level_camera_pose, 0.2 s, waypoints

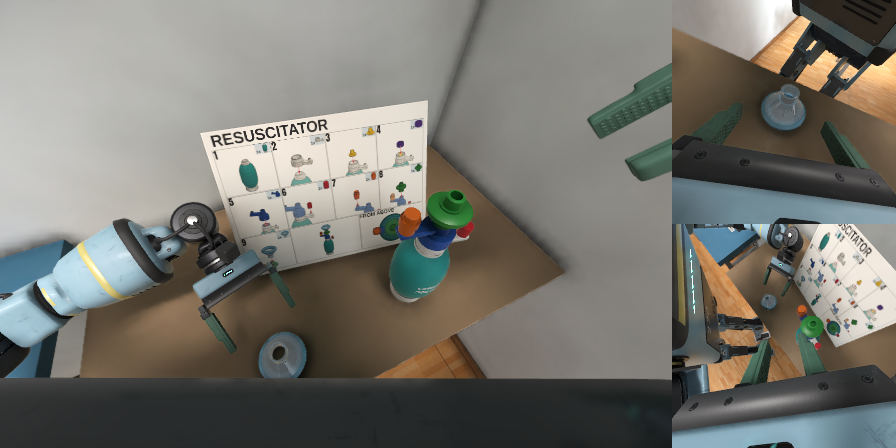R 209 109 155, -59 80 3, 4 -1 100, 37. L -134 476 130, 54 53 -65, -77 0 -64, 110. Base. Camera 542, 0 81 59, 100 0 0
R552527289441580503504499600037 L466619283554553435423500436110 B500500500

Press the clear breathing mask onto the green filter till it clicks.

L469624279555553435424501435110
